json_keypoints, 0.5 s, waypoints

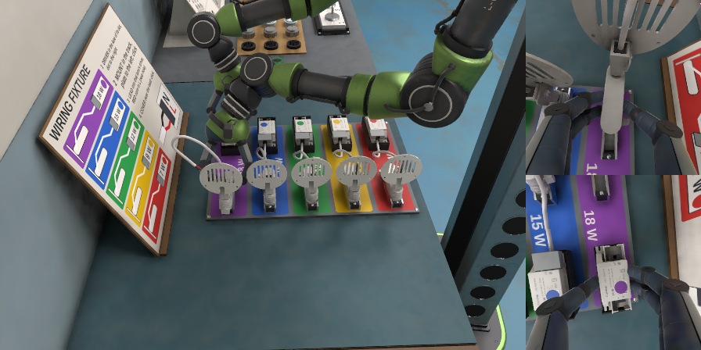R 564 -2 60, 8 28 -96, 99 12 12, 34, tips 0 -25 144, 12 26 146, -12 26 146. L 532 208 70, -3 57 -82, 99 12 5, 19, tips 0 17 145, 12 -19 146, -12 -19 146. Base. Camera 339 898 764, 12 -72 -69, -99 -14 -3
{"right": {"points": [554.7, -36.0, 174.8, 537.6, -5.3, 56.9, 590.4, 1.1, 63.1], "thumb": [0.0, -24.6, 144.2], "index": [11.5, 26.0, 146.4], "middle": [-11.5, 26.1, 146.5]}, "left": {"points": [535.3, 139.2, 168.6, 551.1, 210.5, 71.3, 512.0, 205.6, 69.4], "thumb": [0.0, 17.4, 144.9], "index": [11.5, -19.0, 146.2], "middle": [-11.5, -19.4, 146.2]}, "base": [0.0, 0.0, 0.000]}

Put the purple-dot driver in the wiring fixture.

{"right": {"points": [554.0, -38.3, 164.5, 544.4, -6.4, 47.6, 582.6, -2.2, 52.1], "thumb": [0.0, 3.4, 132.2], "index": [11.5, 0.4, 137.4], "middle": [-11.5, 0.1, 136.5]}, "left": {"points": [535.4, 138.9, 168.7, 543.9, 209.3, 71.1, 519.6, 206.3, 69.9], "thumb": [0.0, -9.8, 132.0], "index": [11.5, 5.8, 135.0], "middle": [-11.5, 5.9, 134.6]}}
